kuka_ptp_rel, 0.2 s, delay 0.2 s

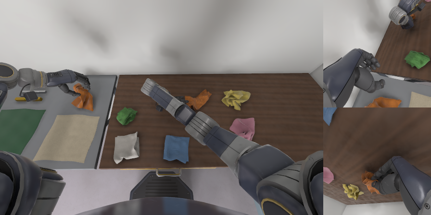R joints -21 50 -35 33 -12 -104 -58, 524 -135 859, 12 -99 -12, -2 12 -99, 0, tips 14 38 124, 22 51 126, 4 50 126, -12 46 122, -28 49 109. L joints 81 71 -81 79 113 -67 -63, 496 365 1000, 15 -19 -97, -61 76 -24, 36, tips 15 -21 124, 21 -72 125, 4 -72 125, -12 -72 122, -28 -74 109. Torso joints 623. Base. Head 0 57. Camera 103 3 1471, 54 0 -84, 0 -100 0

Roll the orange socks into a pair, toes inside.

R: PTP_REL {A1 -0.45, A2 0.12, A3 0.11, A4 -0.61, A5 0.12, A6 0.25, A7 0.35}
L: GRIP(35.6)
